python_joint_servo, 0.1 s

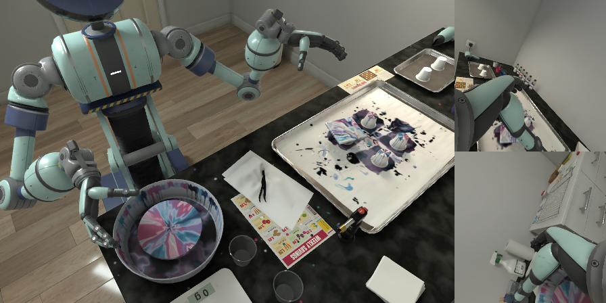R joints 36 33 -33 131 -1 -71 143, 595 -130 228, 74 68 -2, 66 -72 -20, 96, tips 15 -12 123, 21 106 124, 4 106 125, -13 107 122. L joints 21 43 45 132 28 -100 78, 433 562 307, 89 -10 -45, -17 -98 -10, 96, tips 15 27 114, 21 -119 115, 4 -122 115, -13 -123 111. Torso joints 250. Camera 1005 -86 846, -57 31 -76, 48 88 0
right.servo_j([0.626, 0.570, -0.573, 2.278, -0.012, -1.246, 2.491])
right.gripper.move(0.096)
right.move_thumb(0.015, -0.012, 0.123)
right.move_index(0.021, 0.106, 0.124)
right.move_middle(0.004, 0.106, 0.125)
right.move_ring(-0.013, 0.107, 0.122)
left.servo_j([0.373, 0.745, 0.778, 2.304, 0.490, -1.737, 1.358])
left.gripper.move(0.096)
left.move_thumb(0.015, 0.027, 0.114)
left.move_index(0.021, -0.119, 0.115)
left.move_middle(0.004, -0.122, 0.115)
left.move_ring(-0.013, -0.123, 0.111)
torso.move(0.250)

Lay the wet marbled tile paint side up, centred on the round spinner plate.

right.servo_j([0.589, 0.640, -0.500, 2.281, -0.006, -1.249, 2.513])
left.servo_j([0.365, 0.824, 0.700, 2.212, 0.478, -1.785, 1.326])
left.move_thumb(0.015, 0.026, 0.114)
left.move_index(0.021, -0.119, 0.116)
left.move_middle(0.004, -0.121, 0.115)
torso.move(0.249)
